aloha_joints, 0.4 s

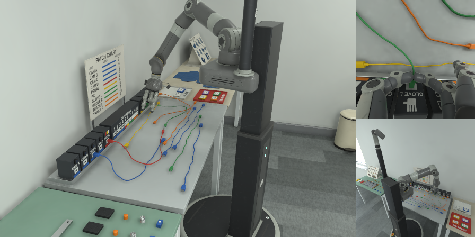R joints 36 68 25 92 -43 28 -109, 623 -132 53, 10 13 -99, -31 95 9, 0, tips 0 -18 159, 30 99 175, 0 4 161, -30 97 175. Torso joints 948. Base. Camera -506 1521 820, 45 -80 -40, -87 -50 1
[0.634, 1.183, 0.436, 1.608, -0.752, 0.491, -1.898, 0.00, 0.000, -0.018, 0.159, 0.030, 0.099, 0.175, 0.000, 0.004, 0.161, -0.030, 0.097, 0.175, 0.948, 0.000, 0.000, 0.000]

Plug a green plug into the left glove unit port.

[0.639, 1.185, 0.444, 1.607, -0.753, 0.489, -1.908, 0.00, 0.000, -0.013, 0.155, 0.030, 0.106, 0.171, 0.000, 0.000, 0.157, -0.030, 0.102, 0.172, 0.948, 0.000, 0.000, 0.000]
